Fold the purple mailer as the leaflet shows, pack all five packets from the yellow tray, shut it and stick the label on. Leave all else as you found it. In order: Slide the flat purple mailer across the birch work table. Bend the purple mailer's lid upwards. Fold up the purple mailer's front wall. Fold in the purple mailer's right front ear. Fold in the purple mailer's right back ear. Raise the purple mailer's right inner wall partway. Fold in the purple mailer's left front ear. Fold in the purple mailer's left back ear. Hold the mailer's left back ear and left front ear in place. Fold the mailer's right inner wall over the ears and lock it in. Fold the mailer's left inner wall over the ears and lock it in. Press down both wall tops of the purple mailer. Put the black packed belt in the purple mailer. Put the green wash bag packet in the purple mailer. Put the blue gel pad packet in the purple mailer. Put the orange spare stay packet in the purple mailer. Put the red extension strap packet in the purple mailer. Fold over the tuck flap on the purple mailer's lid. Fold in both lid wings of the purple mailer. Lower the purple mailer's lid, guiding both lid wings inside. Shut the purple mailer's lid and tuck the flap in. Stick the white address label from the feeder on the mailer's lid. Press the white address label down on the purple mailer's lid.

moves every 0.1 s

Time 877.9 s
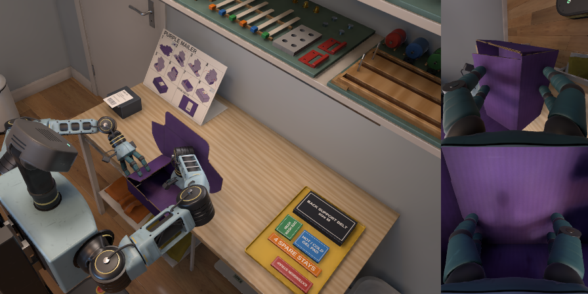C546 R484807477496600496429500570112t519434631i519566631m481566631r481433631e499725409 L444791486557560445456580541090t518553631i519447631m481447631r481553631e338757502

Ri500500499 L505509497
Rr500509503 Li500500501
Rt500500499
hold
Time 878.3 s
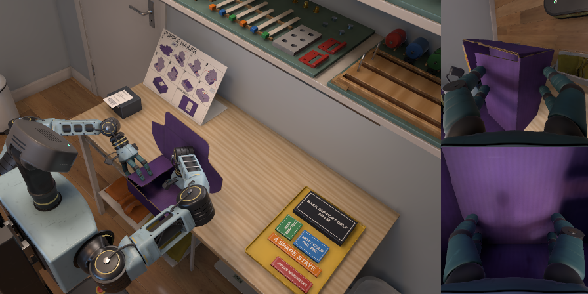C546 R484807477496600496429500570112t518434631i519566631m481567631r481433631e499725409 L445793486553568450451573546091t518553631i519446631m481447631r481553631e340757503

hold
Rr500509503 L503502499502501502500t500494500i500499500r500495500
L504503498503501504500
Rt500500501i500500501 L504504497506501506500t500499500r500495500
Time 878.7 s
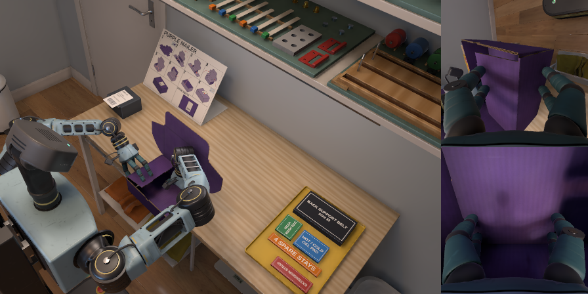C546 R484807477496600496429500570112t518434630i519566630m481567631r481433631e499725409 L445793486552569450450572548089t518551631i519446631m481447631r481551631e341757503

Rm500496502 L504505497507501508500t500494501i500508501m500509501r500492501
Rr500510504 L504506497509500509500t500493501i500510501m500511501r500491501
L503506497509500509500t500492501i500510501
L503506497509500509500i500506501r500492501
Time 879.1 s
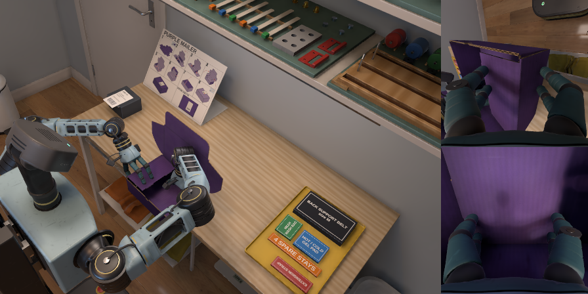C546 R484807477496600496429500570112t518434631i519566631m481567631r481433631e499725409 L445794486546576455445565553081t518548631i519451632m481451632r481548631e345757504

Rt501500500r500511504 L503506498508500508500i500503500m500505500
L502507498508500508500
L502507499508500508500
L502507499508500508500
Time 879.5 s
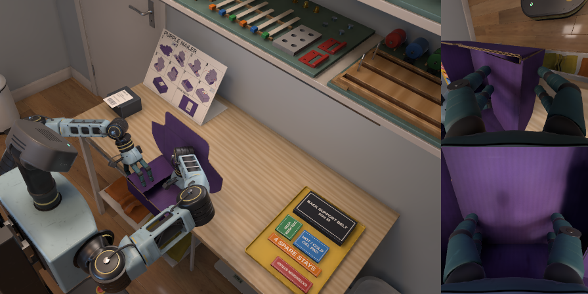C546 R484807477496600496429500570112t519434631i519566631m481567631r481433631e499725409 L445796486538585463439553558073t518544631i519454632m481455632r481543632e349757505

Ri500500499m500495501 L502506499508500507500t500494500i500506500m500507500r500492500
L501506499507500507500
Rr500511503 L501505500507500507500t500494499i500506499m500507500r500493499
L501505500507500508500
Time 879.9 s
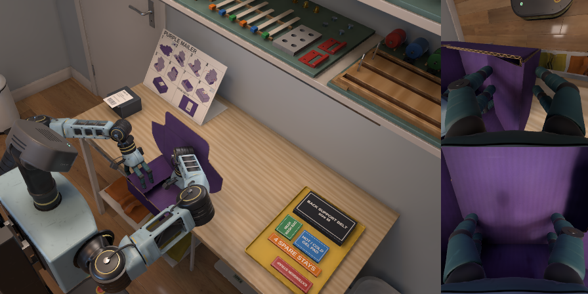C546 R484807477496600496429500570112t519434631i519566631m481567630r481433631e499725409 L445798486532590470435544562066t518540631i519458632m481459632r481539632e352757506

Rm500495502r500512503 L500505500507500508500
Rt499500500i500500501r500512504 L500505500507500507500i500502500
Rm500495503 L500505501507500507500
Rm500494503 L499505501507501507500t500493500i500508499m500509499r500491499
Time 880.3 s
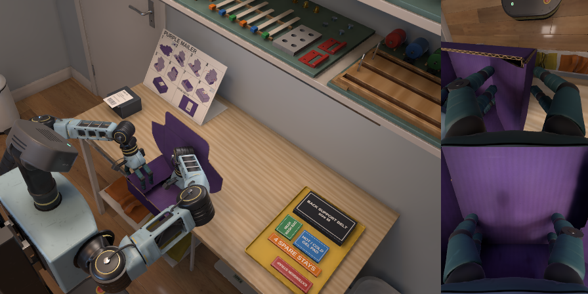C546 R484807477496600496429500570112t518434631i519567631m481567630r481433630e499725409 L445799486525594476432534565060t518537631i519460631m481461631r481536631e356757507

L499505501507500507500t500493500
Rr500512504 L499504502507500507500t500493500i500508499m500510499r500492499
L499504502507500507500r500493499
L499503502507500507500
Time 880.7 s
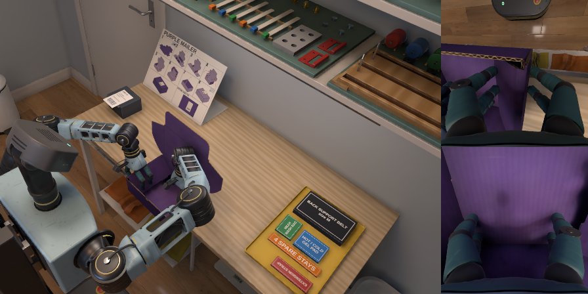C546 R484807477496600496429500570112t518434631i519566631m481567631r481434631e499725409 L444800487517597483430524567048t518531631i519466631m481467631r481530630e360757507

Ri500499500m500493503r500512505 L499503502507500507500t500493499i500509499m500511499r500491499
L498503502507500507500t500492499i500510499m500512499r500490499
Rr500513505 L498503502507500507500t500492499i500511499m500513498r500490499
Rt500500499 L498502502507500507500t500492498i500511498m500513497r500488497
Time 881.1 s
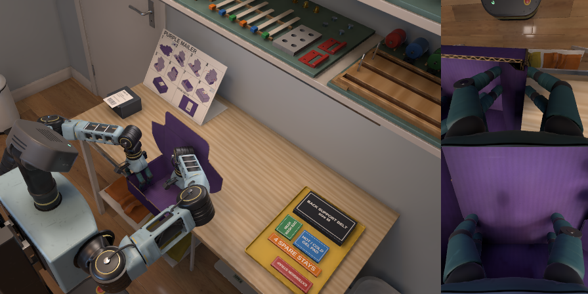C546 R484807477496600496429500570112t518434631i519566631m481567631r481433631e499725409 L443801487510599490429514568034t518524630i519474630m481473631r481524630e364757507

Rr500513504 L499502502507500507500t500491498i500511498m500514497r500487497
Rt501500500 L499502502507500507500t500490498i500511497m500513497r500486496
Rm500493503 L499501502507500507500t500490498i500510497m500512497r500486496
Rt500500501 L498501502507500507500t500491498i500510497m500513496r500486495
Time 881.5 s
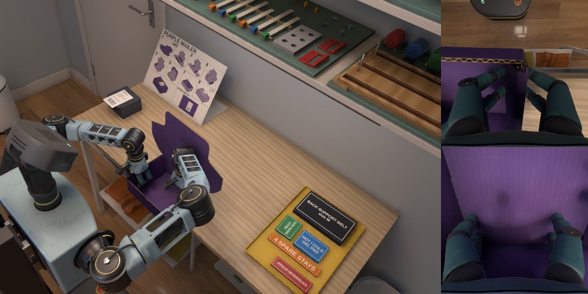C546 R484807477496600496429500570112t519434631i519566631m481567631r481433631e499725409 L443802488503600496428505569023t518519629i519480629m481479630r481518629e368756507

Rr500513504 L498501503507500507500t500491497i500512496m500515495r500485494
Lt500491497i500513496m500516495r500485494
Rm500492503 Lt500490496i500514495m500517494r500484493
L498502502502500502500i500516495m500519493r500483493
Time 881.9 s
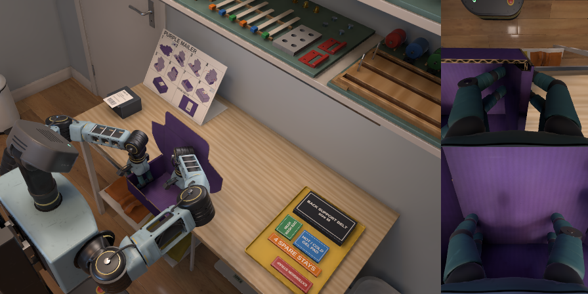C546 R484807477496600496429500570112t518434631i519566631m481567631r481434631e499725409 L442802488497600502428497569021t518517630i519480629m481480629r481517629e371756507

Lt500489496i500517494m500520493r500481492
Lt500488495i500518493m500521492r500480491
Rm500491503 Lt500487495i500519493m500522492r500479491
Li500520493m500523491r500478490
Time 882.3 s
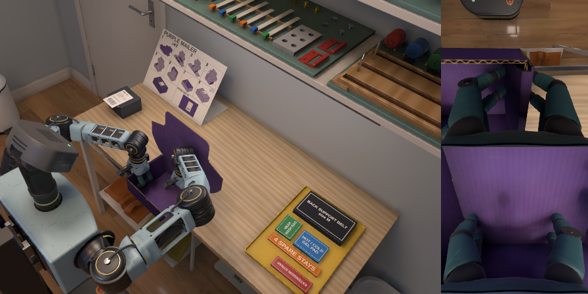C546 R484807477496600496429500570112t518434631i519566631m481567631r481434631e499725409 L442802488497600502428496569020t518517629i519480629m481480629r481516629e371756507

Lt500486494i500521492m500524490r500477489
Lt500486494i500523491m500525489r500476488
Rm500491502 Lt500485493i500524490m500526488r500476487
Rm500490502 Lt500485493m500526488r500475486
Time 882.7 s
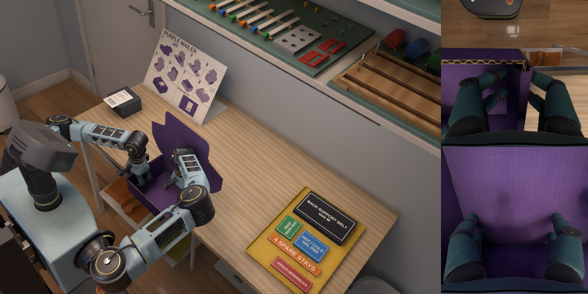C546 R484807477496600496429500570112t518434631i519566631m481567631r481434631e499725409 L442802489497600503428496569014t518514629i519485628m481484628r481514629e371756507

Rt500500499 Lt500485493m500522490r500475486
Ri500501500m500491503r500513504 Lt500484494i500516493m500519492r500474486
Lt500484493i500517492m500520491r500473484
Lt500483492i500519491m500521489r500473483
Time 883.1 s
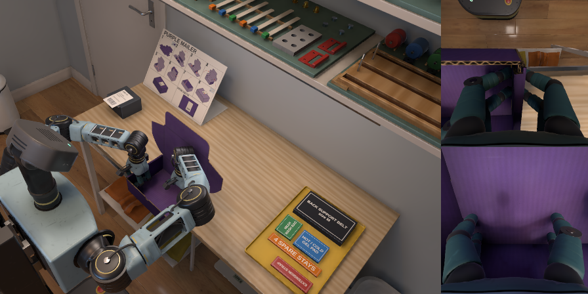C546 R484807477496600496429500570112t518434630i519566631m481566630r481433631e499725409 L441802489496600503428495569004t518510628i519490627m481490627r481510628e371756507

Rt500500501m500491504r500514504 Li500521489m500523487r500472481
L501500499498500499500t500485493i500518491m500520490r500475485
L500500500494500494500t500490496i500511496m500513495r500482490
L499500501490500491500t500493497i500505498m500508497r500486493
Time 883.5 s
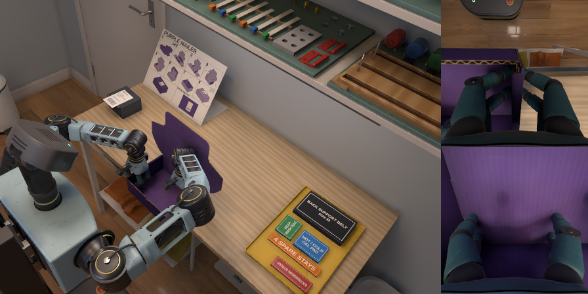C546 R484807477496600496429500570112t518434631i519566631m481566631r481433631e499725409 L441802489499600500428499569004t518510628i519490628m481490628r481510628e370756507

L499501501491500491500t500496499i500502500m500504499r500490496
Lt500498499i500500501m500502499r500493496
L501502500t500499500i500499501m500501500r500495498
Rr500514505 Li500499500m500501500r500496498
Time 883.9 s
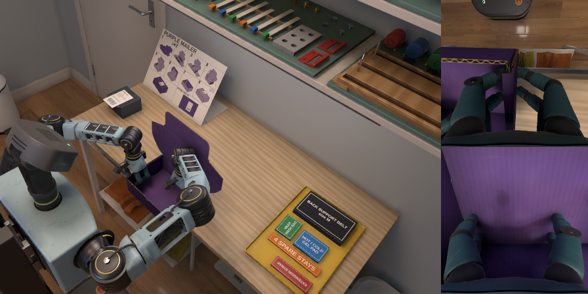C546 R484807477496600496429500570112t518434631i519566631m481566631r481433631e499725409 L441802490505600494428508569007t518510628i519488629m481488629r481510628e364756508

Lt500500501i500499500m500501500
Rt500501500 Li500499500m500501500r500497499
Rt500501499i500500499 Lt500501500i500498500m500500501r500498499
Rm500491504r500515504 Li500500499r500498500
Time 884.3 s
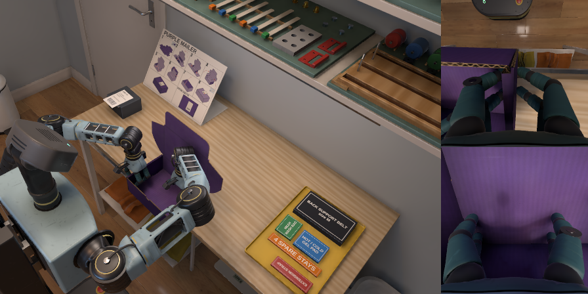C546 R484807477496600496429500570112t518434631i519566631m481566631r481433631e499725409 L441803490506600494428508569009t518511629i519486629m481487629r481510628e364756507

R499503497499499501500t500505500i500495500m500491502r500511502 L501501499501500501500t500496498i500506497m500506498r500493497
R496483493500494500500t500506500i500494500m500494500r500507500 L501500499502500502500t500488494i500519491m500519490r500481490
R492461489502490498500t500506500i500494500 L501499499503500503500t500480489i500529483m500530481r500471480
R489439486504486497500t500505500i500495500m500495500r500505500 L501497498504500504500t500482490
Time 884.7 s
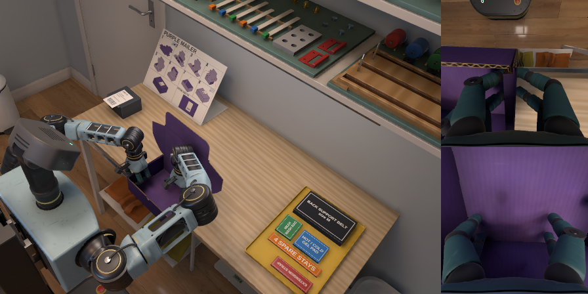C546 R484803476496600496426500567104t518440631i519561631m481561631r481440631e500722407 L442803490504600495428506569004t518509628i519489628m481489629r481508627e365756508

R491429482504486496500t500505500i500495500m500496500r500504500 L502497500504500504500i500526484r500472482
R501428477503489497500t500505500i500495500m500496500r500505500 L509497507r500473482
R512437476501489498500t500505500i500495500m500496500r500505500 L516499515
R523456481500481500500t500505500i500495500m500496500r500505500 L522500521
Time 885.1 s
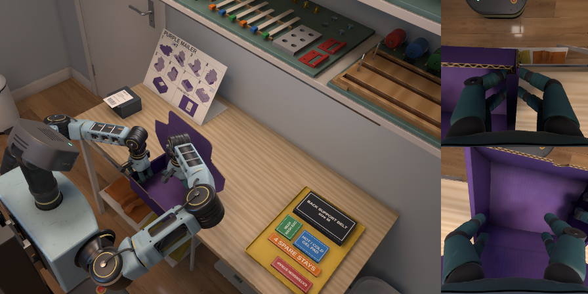C546 R484780469500600501417500555091t518447631i519554631m481556631r481445631e504710398 L444802493500600498428502569003t518509628i519490627m481489629r481508627e369756507

R528475489500470500500t500505500i500495500m500496500r500504500 L525500524501499500500
R531489495499462500500t500505500i500495500m500496500r500504500e506503491 L526500525501499500500
R531496499499458500500t500505500i500495500m500496500r500505500e504506496 L526500525
R531498500499457500500t500505500i500495500m500496500 L525500525501499500500
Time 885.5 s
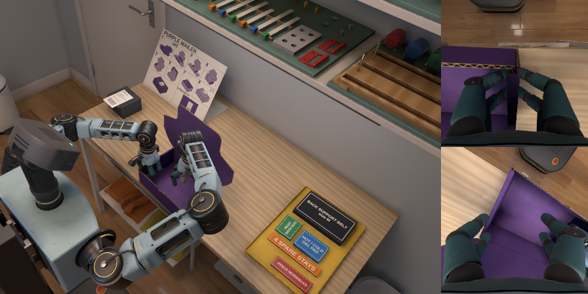C546 R494776468500600500402500519080t518453631i519549631m481552631r481450631e506709393 L452802501500600498427501569003t518509628i519490627m481489629r481508627e375755507

R531498500500456500500t500505500i500495500m500496500r500505500 L524499524
R532498500500456499500t500505500i500495500m500496500r500505500 L521499521
R532499499500456499500t500505500i500495500m500496500r500505500 L518499517i500526483r500473483
R532499500501456499500t500505500i500495500m500496500r500505500
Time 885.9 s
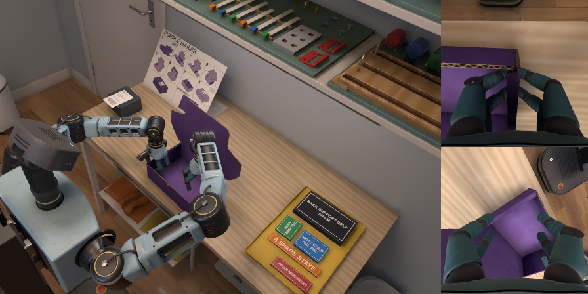C546 R504776469500600500404500472069t518459631i519544631m481547631r481455631e508712393 L459802508500600498427501569003t518509628i519490627m481489629r481508627e382754506

R531499500501456500500t500505500i500495500m500496500r500505500
R531499500500456500500t500505500i500495500m500496500r500505500
R528499500500460499500t500505500i500495500m500496500r500505500 L500500500
R520499500500472499500t500505500i500495500m500496500r500505500 L500500500
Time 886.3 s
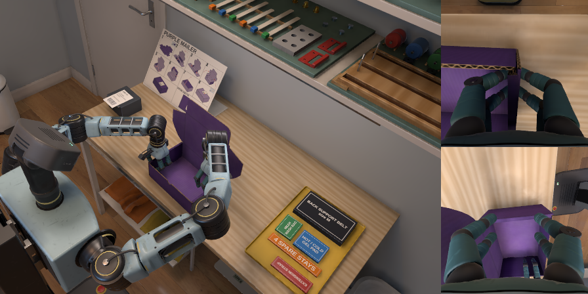C546 R512775470499600500423499437059t518464631i519539631m481544631r481460631e508715393 L459802508500600499427501569003t518509628i519490627m481489629r481508627e383753506

Rt500505500i500495500m500496500r500505500
Rt500505500i500495500m500495500r500505500
Rt500505500i500495500r500505500 Lt501484491i500526482
Rt500505500i500495500m500495500r500505500
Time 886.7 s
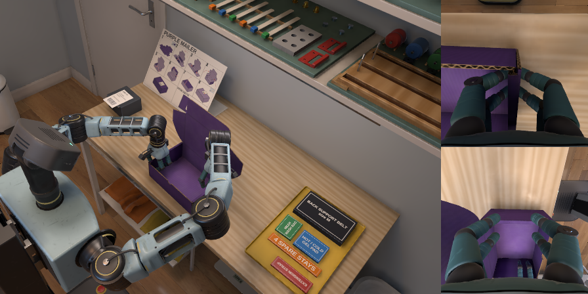C546 R515775470500600500432500427047t518470631i519534631m481539631r481465631e508716393 L460802509500600499427501569003t518509628i519490627m481489629r481508627e383753506

Rt500505500i500495500m500495500r500505500
Rt500505500i500495500m500495500r500505500
Rt500505500i500495500m500495500r500505500
R498500499t500505500i500495500m500495500r500505500 L498499499
